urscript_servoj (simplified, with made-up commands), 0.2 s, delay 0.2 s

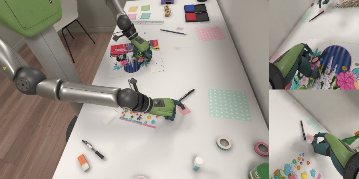R joints 43 2 -46 45 50 -28 -22, 688 35 8, 19 17 -97, 74 62 26, 0, tips 33 78 94, 29 110 121, 5 40 64, -10 38 59, -22 37 55. L joints -12 49 -24 117 11 -53 46, 391 283 7, -1 -1 -100, -100 0 1, 32, tips 16 -15 108, 16 -79 109, 6 -44 73, -10 -42 63, -22 -39 58. Camera 858 -326 621, -46 49 -74, 81 57 -12
right: servoj([0.7495, 0.0338, -0.8049, 0.7768, 0.8651, -0.4881, -0.3898])
right: rq_move(255)
right: set_thumb([0.033, 0.078, 0.094])
right: set_index([0.029, 0.110, 0.121])
right: set_middle([0.005, 0.040, 0.064])
right: set_ring([-0.010, 0.038, 0.059])
right: set_little([-0.022, 0.037, 0.055])
left: servoj([-0.2121, 0.8473, -0.4172, 2.0479, 0.1903, -0.9334, 0.8020])
left: rq_move(171)
left: set_thumb([0.016, -0.015, 0.108])
left: set_index([0.016, -0.079, 0.109])
left: set_middle([0.006, -0.044, 0.073])
left: set_ring([-0.010, -0.042, 0.063])
left: set_little([-0.022, -0.039, 0.058])

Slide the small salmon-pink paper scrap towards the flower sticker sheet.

right: servoj([0.7697, -0.0203, -0.8085, 0.6655, 0.9169, -0.4357, -0.4627])
right: set_thumb([0.033, 0.078, 0.095])
right: set_index([0.029, 0.109, 0.122])
right: set_ring([-0.010, 0.037, 0.060])
left: servoj([-0.2106, 0.8789, -0.3947, 2.1069, 0.2257, -0.9803, 0.8063])
left: rq_move(170)
left: set_thumb([0.016, -0.014, 0.108])
left: set_index([0.015, -0.079, 0.109])
left: set_middle([0.006, -0.044, 0.074])
left: set_ring([-0.010, -0.041, 0.065])
left: set_little([-0.022, -0.039, 0.059])
